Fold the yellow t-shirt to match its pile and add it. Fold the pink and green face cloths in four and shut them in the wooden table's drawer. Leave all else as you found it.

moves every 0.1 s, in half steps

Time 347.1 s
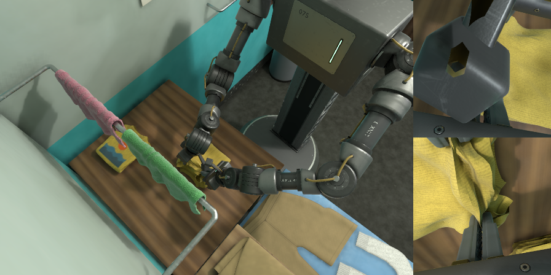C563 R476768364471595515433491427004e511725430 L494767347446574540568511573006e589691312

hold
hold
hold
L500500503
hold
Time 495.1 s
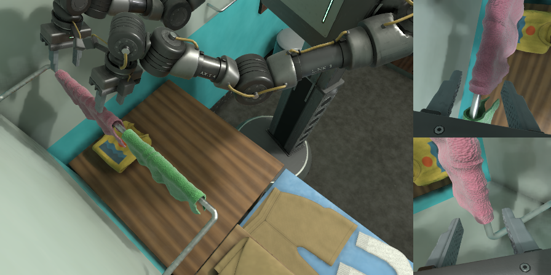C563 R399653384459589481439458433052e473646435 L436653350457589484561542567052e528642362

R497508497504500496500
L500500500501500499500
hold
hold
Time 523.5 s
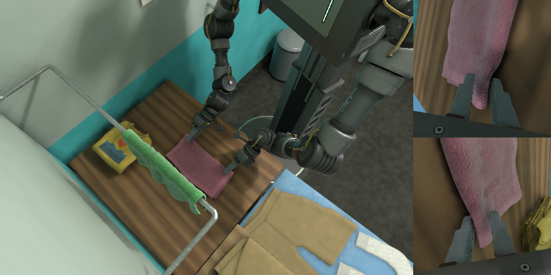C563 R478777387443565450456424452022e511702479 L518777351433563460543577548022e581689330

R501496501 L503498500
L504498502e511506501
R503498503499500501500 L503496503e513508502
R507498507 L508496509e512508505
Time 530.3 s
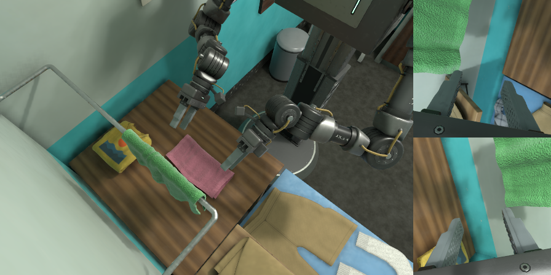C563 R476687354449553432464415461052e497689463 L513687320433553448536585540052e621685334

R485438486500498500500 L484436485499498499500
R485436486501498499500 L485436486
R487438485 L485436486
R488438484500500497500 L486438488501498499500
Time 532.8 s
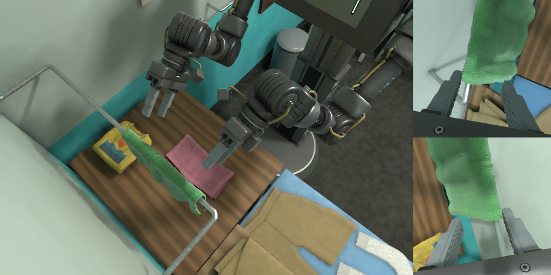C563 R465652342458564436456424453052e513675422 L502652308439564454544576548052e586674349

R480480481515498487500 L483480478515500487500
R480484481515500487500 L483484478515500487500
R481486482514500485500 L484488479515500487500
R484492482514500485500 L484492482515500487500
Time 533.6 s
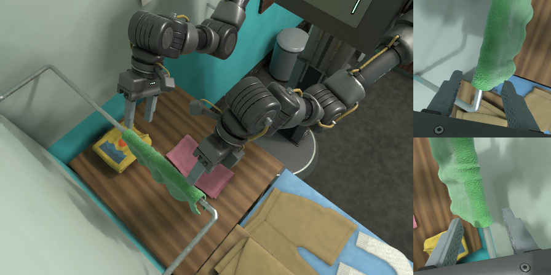C563 R458649335474584452443446438052e507653410 L495650300454584471557553562052e571653347

R488516487515500487500 L489516488515500487500
R491520490513500488500 L491520490513500488500
R495514494509500492500 L493514493507500493500
L497504497503500497500
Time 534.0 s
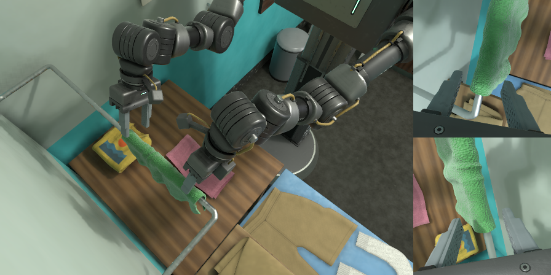C563 R456653332482590460439458433052e504645408 L493653298461590479561542567052e569646346

hold
hold
hold
hold
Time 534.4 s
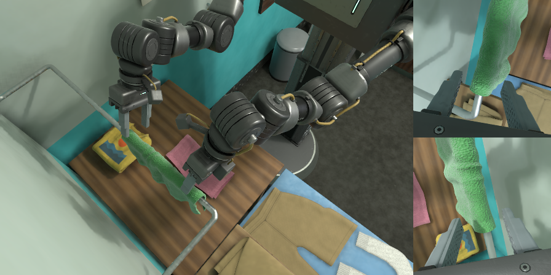C563 R456653332482590460439458433052e504644408 L493653298461590479561542567052e569645346

R496510498501500499500 L499508499501500499500
R493518495504500496500 L499518496504500496500
R493522493506500495500 L496522496506500495500
R493520493506500495500 L495522494506500495500
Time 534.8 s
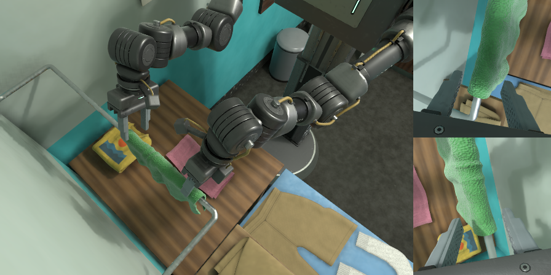C563 R455656331484591463438461432052e503642408 L492656297464591481562539568052e568644346

R495520494506500495500 L495520494506500495500
R495520494506500495500 L497520494505500493500
R495522494506500495500 L496520496505500493500
R495520497506500495500 L496520496506500495500
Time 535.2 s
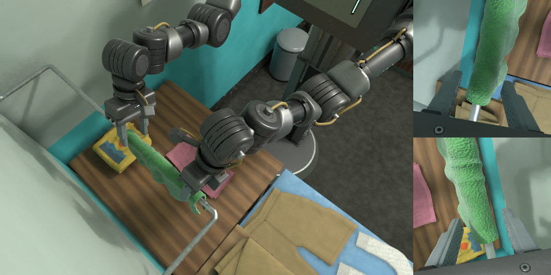C563 R453661330488594467436467431052e502638407 L491661296468594485564533569052e568640345

R497512497
hold
hold
L501500501
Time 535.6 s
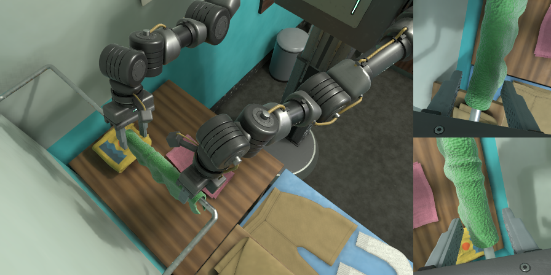C563 R453662330489594468436469430052e501636407 L491662296469594487564531570052e567639344

R501500501
hold
R500500500500500500496 L500500500500500500496
R500500500
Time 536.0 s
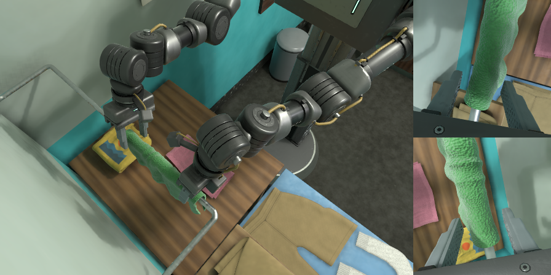C563 R453662330489594468436469430050e501636407 L491662296469594487564531570052e568639344

hold
R501500501500500500496
L501498501500500500496
R500500500500500500496
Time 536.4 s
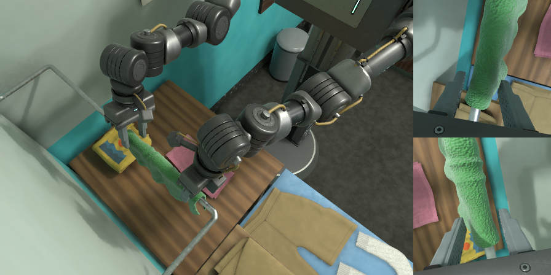C563 R453662330489594468436469430044e501636407 L491662296469594487564531570044e568639344

L500500500500500500496
R500498500500500500496
L500500500500500500496
R500500500500500500496
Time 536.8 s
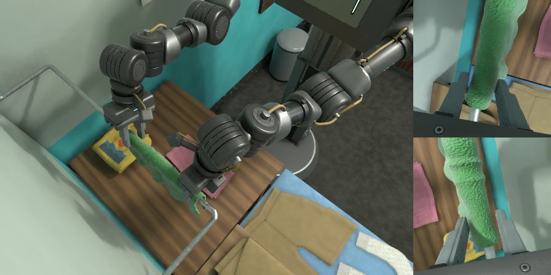C563 R453662330489594468436469430036e501636407 L491662296469594487564531570036e568639344

R500500500 L500498500500500500496
R500500500500500500496
L500500500500500500496
R501500501500500500496
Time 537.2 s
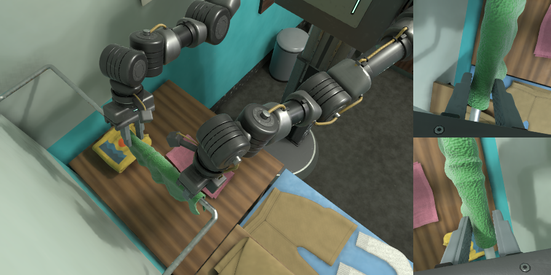C563 R453663330489594468436469430028e501636407 L491662296469594487564531570028e567639344

R501498501 L501500501500500500496
R500498500500500500496
L500500500500500500496
R500500500500500500496 L500500500
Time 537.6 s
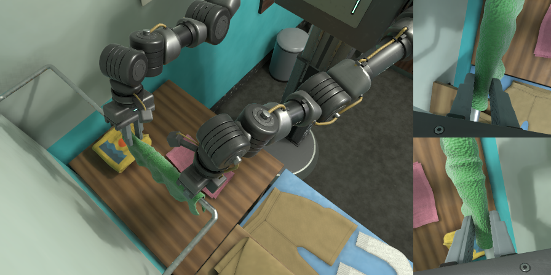C563 R453662330489594468436469430021e501636407 L491662296469594487564531570021e568639344

L500500500500500500496
hold
hold
R500500500499500501496
L500500500500500500496
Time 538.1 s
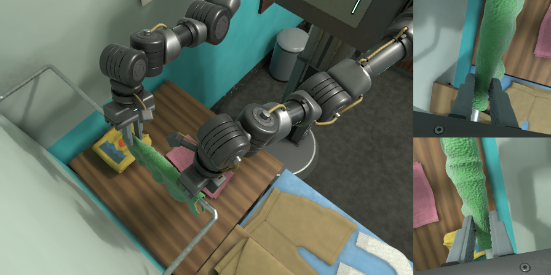C563 R453662330489594468436469430019e501636407 L491662296469594487564531570020e568639344

R500500500500500500500
hold
hold
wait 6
R500498500500500500505 L501498501500500500505
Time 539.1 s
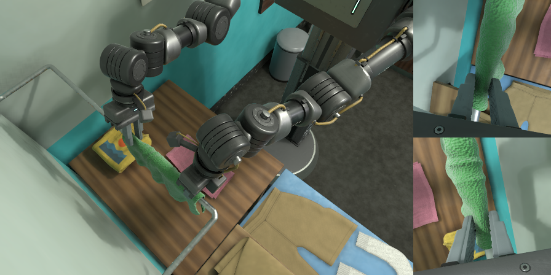C563 R453662330489594468436469430019e501636407 L491662296469594487564531570019e567639344

R500496500
R501496501 L501496501
R501494501
R501494501 L501494501
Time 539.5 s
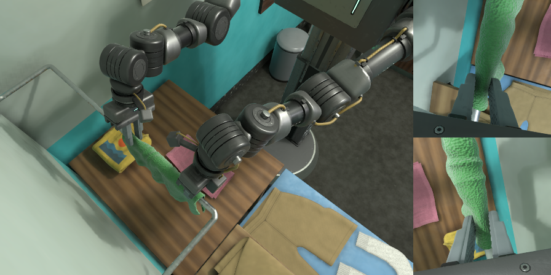C563 R453662330489594468436469430019e501636407 L491662296469594487564531570019e568639344

R501492501 L503494500
L503494500
R500494503 L503496500500500500505
R499500501500500500505 L500500500500500500505
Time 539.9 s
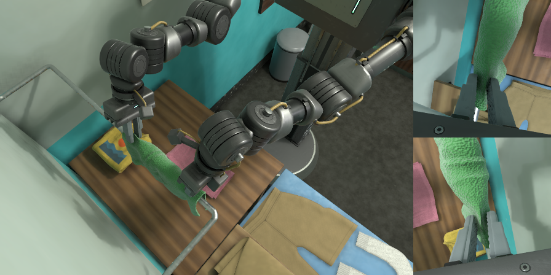C563 R453660331489594468436468430015e501636407 L492660296469594487564531570015e567639344

R499502499500500500505 L500502500500500500505
R500500500500500500505 L500500500
R500502500500500500505 L500502500500500500505
L500500500
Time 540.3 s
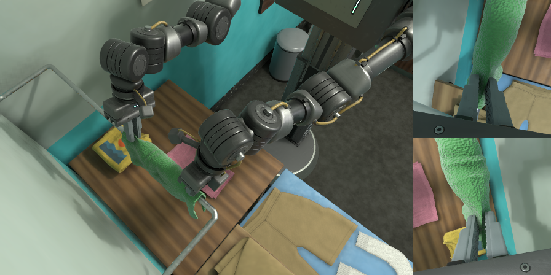C563 R453660331489594468436468430011e501637407 L492660296468594486564532570011e568639344

R500500500501500499505 L500500500501500499505
hold
R499500501500500500505 L500500500
R499500501 L500500500
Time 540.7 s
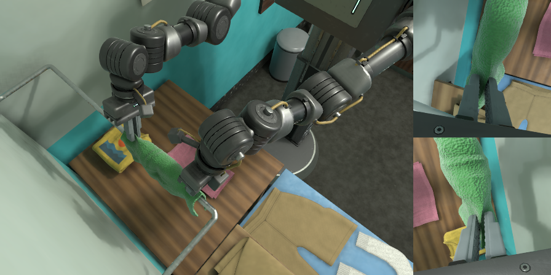C563 R453659331489594468436468430008e501636407 L492659296469594487564531570009e567639344

R499500501500500500505 L501498499500500500505
R500498500 L501496499
R500496500 L501496499500500500505
R499494501501500499505 L501494499
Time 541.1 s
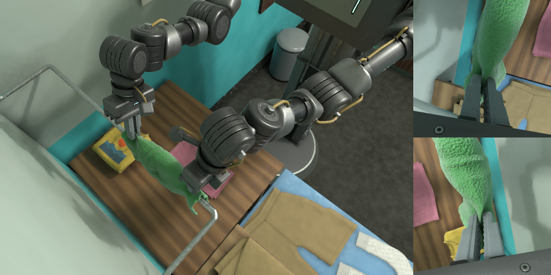C563 R454658331489594468436468430006e501636407 L492658297469594487564531570006e567639344

R499494501 L501494499500500500505
R499496501500500500505
R501496501
hold
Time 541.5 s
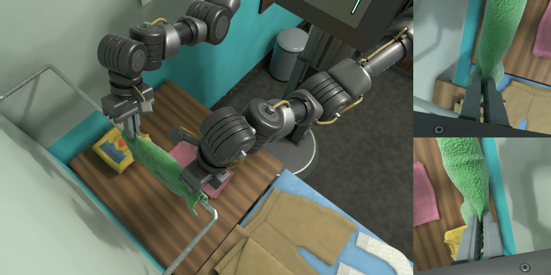C563 R453657331489594468436469430006e501636407 L492658296469594487564531570006e567639344

hold
hold
hold
hold
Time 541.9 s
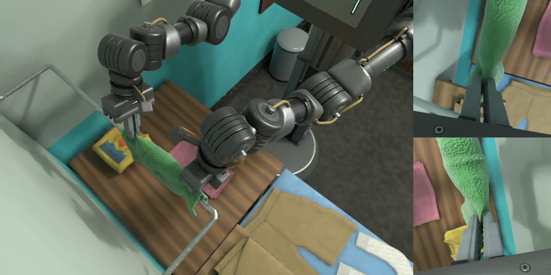C563 R453658331489594468436469430006e501636407 L492658296469594487564531570006e567639344

hold
hold
hold
R500500500
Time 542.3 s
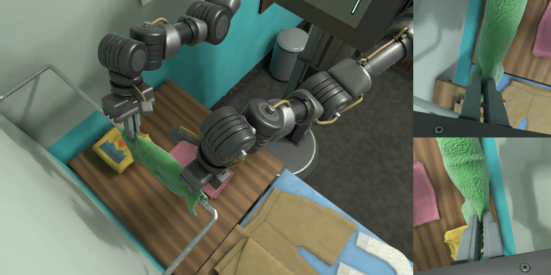C563 R453657331489594468436469430006e501636407 L493658296469594487564531570006e567639344

hold
hold
hold
hold
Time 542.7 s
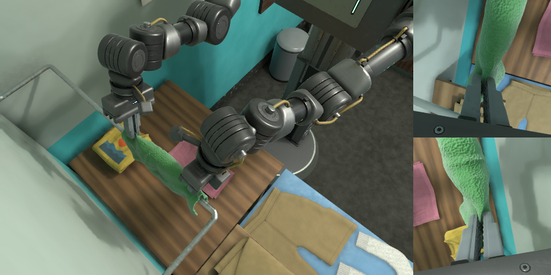C563 R453658331489594468436469430006e501636407 L492658296469594487564531570006e567639344

hold
hold
hold
hold
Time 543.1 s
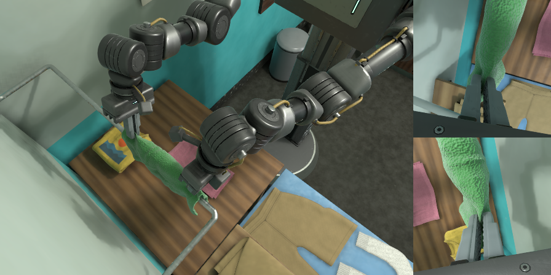C563 R453658331489594468436469430006e501636407 L492658296469594487564531570006e567639344

hold
hold
hold
hold
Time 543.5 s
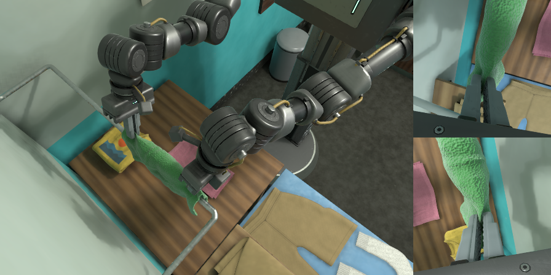C563 R453658331489594468436469430006e501636407 L492658296469594487564531570006e567639344

hold
hold
R504490504493500507490 L504490504493500507490
R507480507487500512500 L507480507487500512500
R511478512482500513500 L509476510484500515500
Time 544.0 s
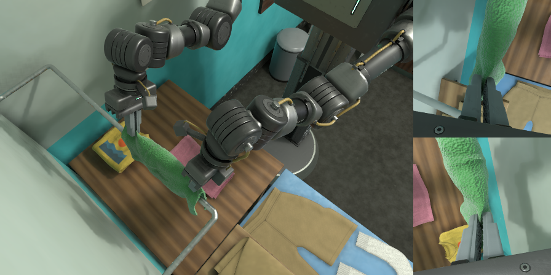C563 R454655332484591462438461432005e503641408 L493655297464591481562539568005e568644345

R511476512482500513500 L509474510484500515500
R512480513484500515500 L509480513484500515500
R511482512484500515500 L509482513484500515500
R512486513484500515500 L511488512484502515500
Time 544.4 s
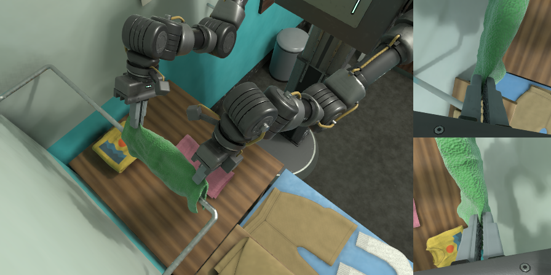C563 R457651335475584451443446438005e507652410 L495651300454584470557553562005e571653347

R512488513484500515500 L511488512482502513500
R513492515484500515500 L512492513484500515500
R513494515485500513500 L513494515485500513500
R513496518487500512500 L515494516485500513500
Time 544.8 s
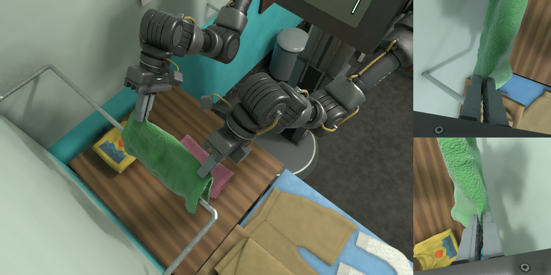C563 R459649338467575443449434444005e510662413 L498649303446575461551566555005e576662349

R515494519487500512500 L516494518485500513500
R517494519485500513500 L517496519485500513500
R517496519485500513500 L516496521487500512500
R516496521485500513500 L517496519487500512500
